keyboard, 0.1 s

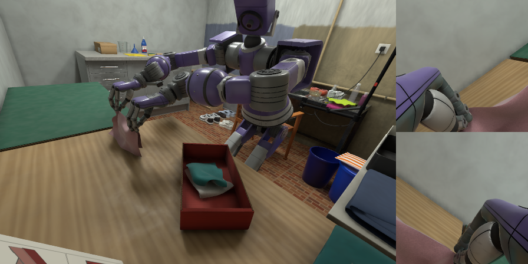R -307 287 706, -32 91 -27, -69 -42 -59, 0, tips 12 37 125, 18 50 125, 5 49 125, -12 47 122. L -191 285 556, -35 91 -23, 75 42 51, 0, tips 12 -44 123, 22 -45 124, 4 -55 128, -13 -47 122. Base. Camera 406, 4 46 89, 100 -8 0

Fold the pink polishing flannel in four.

R> d3 f2 w2 i2 l3 L> d3 f2 w2 i2 l3
